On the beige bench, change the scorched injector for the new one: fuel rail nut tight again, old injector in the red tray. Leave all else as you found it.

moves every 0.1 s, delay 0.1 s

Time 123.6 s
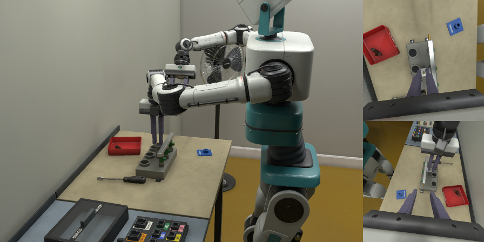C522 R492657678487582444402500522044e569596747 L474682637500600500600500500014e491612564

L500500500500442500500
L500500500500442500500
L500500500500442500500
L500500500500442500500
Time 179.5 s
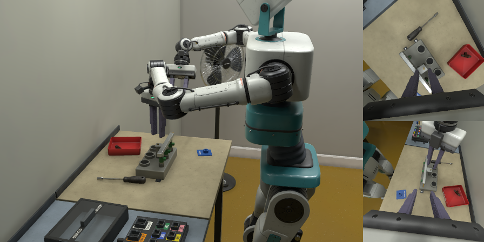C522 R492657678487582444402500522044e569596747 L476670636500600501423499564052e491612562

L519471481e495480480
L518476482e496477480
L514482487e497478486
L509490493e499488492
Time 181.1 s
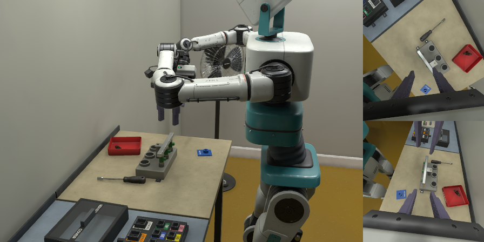C522 R492657678487582444402500522044e569596747 L485655627500600500423500564061e489601553

hold
hold
hold
hold
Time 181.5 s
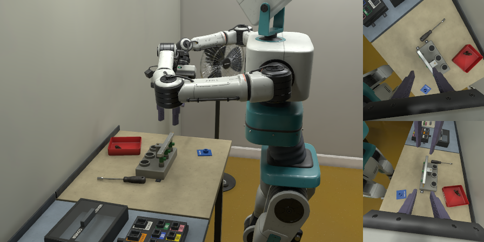C522 R492657678487582444402500522044e569596747 L485655627500600500423500564061e489601553

done
